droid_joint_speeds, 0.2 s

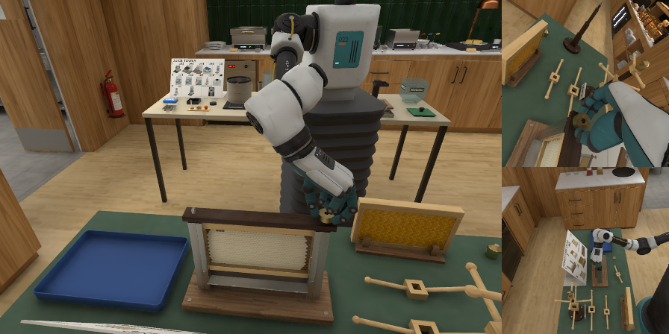R joints 53 11 71 45 -106 -55, 606 -223 253, 1 0 -100, 40 92 1, 21, tips 14 29 124, 23 66 125, 5 65 125, -10 43 56, -22 42 51. Torso joints 414. Base. Camera 1013 -397 599, -86 7 -50, 9 100 -2

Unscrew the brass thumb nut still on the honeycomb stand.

[0.01, -0.01, -0.02, -0.01, -0.01, -0.02, 0.93, -0.008, -0.042, 0.020, 0.003, 0.021, 0.011, -0.001, 0.020, 0.010, 0.000, 0.000, 0.000, 0.000, 0.000, 0.000, 0.000, 0.000, 0.000, 0.00]
